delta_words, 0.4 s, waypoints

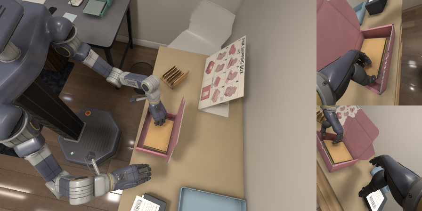R -44 778 50, 24 97 6, 91 -25 32, 96, tips 15 -12 123, 21 106 124, 4 105 126, -13 106 122, -28 103 103. L 41 898 339, -6 99 11, -47 -13 87, 42, tips 15 -18 124, 21 -75 125, 4 -75 126, -12 -75 121, -27 -77 110. Base. Camera 1753, 6 91 42, 100 -7 0

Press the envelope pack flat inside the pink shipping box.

R right 24 up 44 away 13 tipaway 3 cw 13 tipright 10t500499501i500500500m500500500r500500500l500501499 L right 2 down 32 near 3 tipaway 1 cw 3 open 1t500500500i500500500r500500500l500500500 B500500500
